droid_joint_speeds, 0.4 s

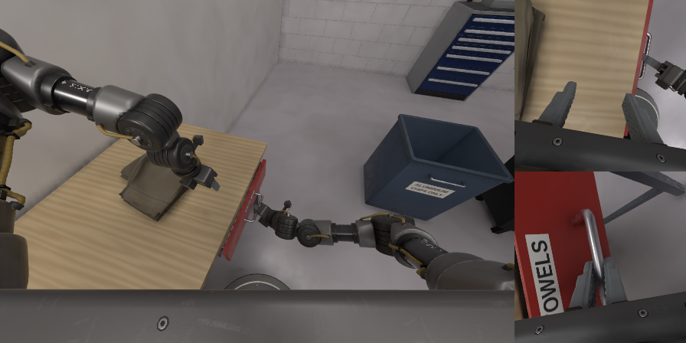R joints 37 24 -97 96 17 -42 -59, 477 0 692, 62 50 -61, -22 -64 -74, 12. L joints 108 28 -114 133 -65 -14 -11, 444 165 944, 25 -11 -96, -40 -91 0, 60. Torso joints 727. Base. Head 0 52. Camera 125 -1 1416, 62 0 -79, 0 -100 0

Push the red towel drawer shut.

[0.00, -0.04, 0.01, -0.04, -0.02, -0.01, 0.01, 0.93, 0.00, 0.00, 0.00, 0.00, 0.00, 0.00, 0.00, 0.45, 0.000, 0.000, 0.000, 0.000, 0.00, 0.00]
